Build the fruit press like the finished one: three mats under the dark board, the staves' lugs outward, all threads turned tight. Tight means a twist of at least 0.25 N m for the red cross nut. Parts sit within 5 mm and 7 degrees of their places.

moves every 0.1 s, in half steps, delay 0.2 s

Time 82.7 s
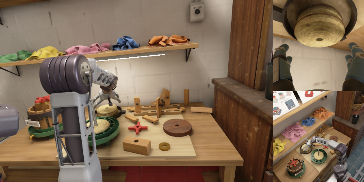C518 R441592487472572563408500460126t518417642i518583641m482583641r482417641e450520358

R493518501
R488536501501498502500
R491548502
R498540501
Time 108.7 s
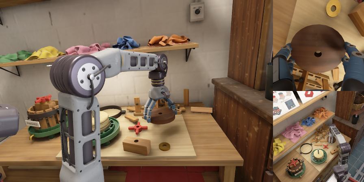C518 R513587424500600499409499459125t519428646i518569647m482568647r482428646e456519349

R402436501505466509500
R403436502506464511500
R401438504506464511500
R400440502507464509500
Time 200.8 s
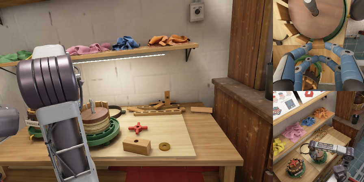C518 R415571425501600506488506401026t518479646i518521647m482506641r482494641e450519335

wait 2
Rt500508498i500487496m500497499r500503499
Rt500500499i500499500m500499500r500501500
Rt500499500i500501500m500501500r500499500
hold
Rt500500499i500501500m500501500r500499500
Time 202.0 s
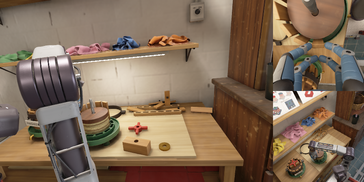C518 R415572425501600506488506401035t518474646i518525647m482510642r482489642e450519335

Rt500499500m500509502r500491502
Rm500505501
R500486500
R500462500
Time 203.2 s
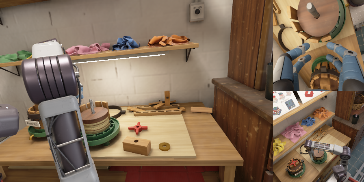C518 R416564437519597512439522424043t518470647i518529647m482529646r482471646e445519348

R524534557532580485500
R529540556535580486500
R536544553537578486500
R544550550537578486500
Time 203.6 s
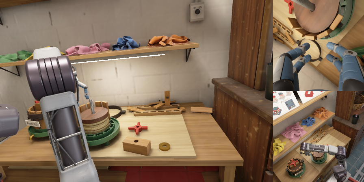C518 R421570449538591516413541475042t518471647i518529647m482529646r482471646e440521357

R554554547539576488500
R563556548539576488500
R571558546540576489500
R580558547540576489500
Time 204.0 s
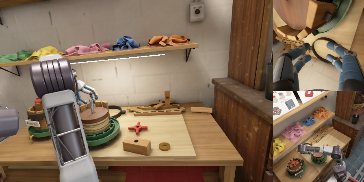C518 R431580459555583513419548534042t518471647i518529647m482529646r482471646e436523367

R585552548539576492500
R589546552542576495500
R591536555542576498500
R592528560540574499500
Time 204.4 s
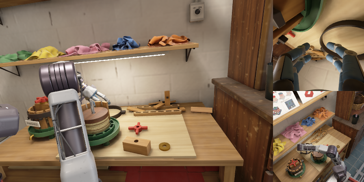C518 R447590468564576503454536581042t518471647i518529647m482529646r482471646e436528381

R591520561538574500500
R589514562538574503500
R580514557532568503500
R563518548524554502500
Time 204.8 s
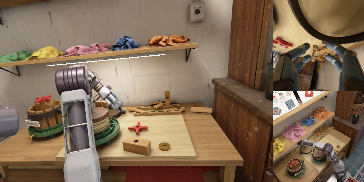C518 R466596480562578490504510599042t518471647i518529647m482529646r482471646e442536397

R539516530514534502500
R518508514
R505502503503502500500
hold
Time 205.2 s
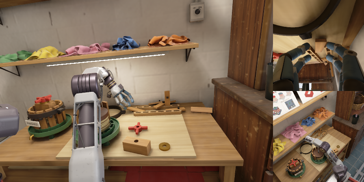C518 R477599488556581481537496593042t518471647i518529647m482529646r482471646e446543407

hold
R509506495502500499500
R521514491503500498500
R524520492
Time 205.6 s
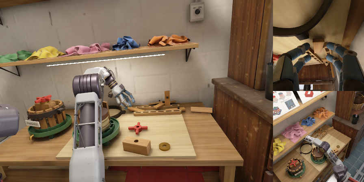C518 R477599489556581482537495593042t518471647i518529647m482529646r482471646e446542406

R518522494
R510516497
hold
R500500500
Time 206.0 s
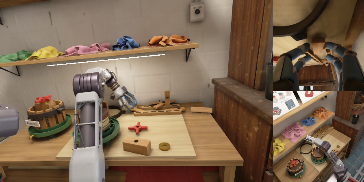C518 R482603487557581483537493593042t518471647i518529647m482529646r482471646e448541405

hold
Rt500502500i500497499m500499500r500501500
Rt500506500i500493499m500495500r500505500
Rt500509500i500490500m500492500r500508500
Rt500510500i500489500m500489500r500511500
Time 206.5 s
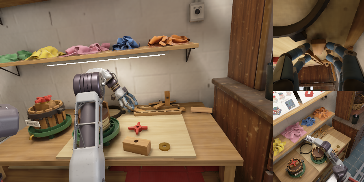C518 R482603487557581483537493593038t518473647i518527647m482528646r482472646e448541405

Rt500505500i500493500m500489500r500511500
Rt500506498i500491497m500494498r500506498
Rt500513494i500481492m500487494r500513494
Rt500519491i500473487m500481490r500518490
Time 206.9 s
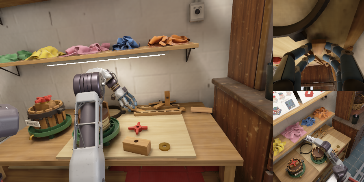C518 R482603487557581483537493593028t518478648i518522648m482516646r482484646e448541405

Ri500474488m500484492
Rt500521492i500472488m500489495r500511495
R500496500m500491497r500509497
R500480500
R500464500500500497500
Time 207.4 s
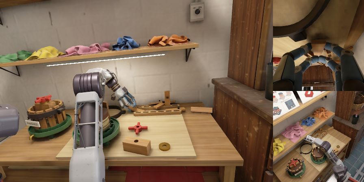C518 R482603487557581483537493593026t518479646i518521646m482506640r482494640e448541405

R498462501497500490500
R494472499494498482500
R495480487495496481500
R498480468502494486500
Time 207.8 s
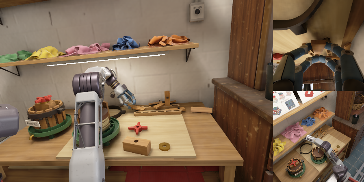C518 R482597487560578482536493593026t518479646i518521646m482506641r482494641e447541405

R503484439511488494500
R510490411518484501500
R514486391524480512500
R518484387523478523500
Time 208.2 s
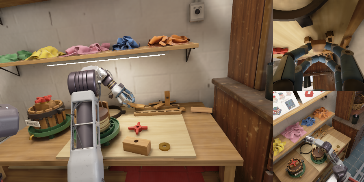C518 R482594479567573489530487595026t518479646i518521646m482506641r482494641e446531389

R522476394520478535500
R521474410516478546500
R519468427512480551500
R516468436508484552500
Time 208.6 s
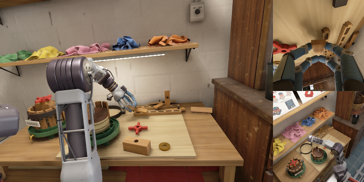C518 R485591457553584511518476595026t518479646i518521646m482506641r482494641e450520355

R514470443506486553500
R511472446506486553500
R505474448503488553500
R501478449502488554500
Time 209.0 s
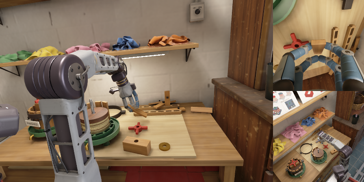C518 R487585445517596521516477596026t518479646i518521646m482506641r482494641e450519341

R496482450500490556500
R493484449500490556500
R489488450497490555500
R488494449497490555500
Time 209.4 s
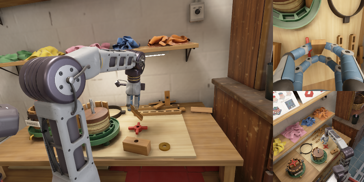C518 R486581434478595522517481597026t518479646i518521646m482506641r482494641e450519341

R485504448495492555500
R485516451495492552500
R487530464495494539500
R492536476497496525500
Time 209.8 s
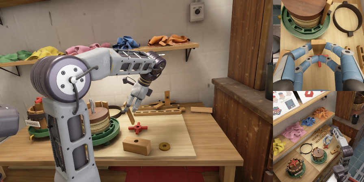C518 R482580424443580518517489598026t518479646i518521646m482506641r482494641e455519345

R496528488497498512500
hold
hold
hold
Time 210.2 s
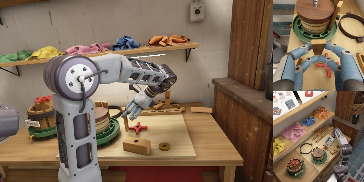C518 R480585419430570516516493599026t518479646i518521646m482506641r482494641e457519347

hold
hold
R500518500498500501500
R501534502497500502500
R501538502
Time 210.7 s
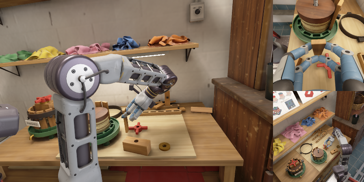C518 R480585419431570516516494599026t518479646i518521646m482506641r482494641e458519347

R500526500
R500514500
hold
R500504500499500498500
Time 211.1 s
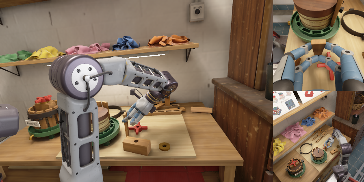C518 R480592419430570515516495599026t519479646i518521646m482506641r482494641e459520349

hold
Rt500515495i500478492m500493497r500507497
Rt500505499i500492498m500498499r500502499
Rt500499500i500500501m500501500r500499500
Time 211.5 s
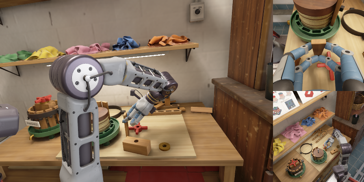C518 R480592419430570514516495599027t519479647i518521646m482506642r482494642e459520349

Ri500501500
Rt500499500m500501500r500499500
Ri500500499
Rt500497499i500502499m500503500r500497500
Rt500493500i500506500m500511502r500489502
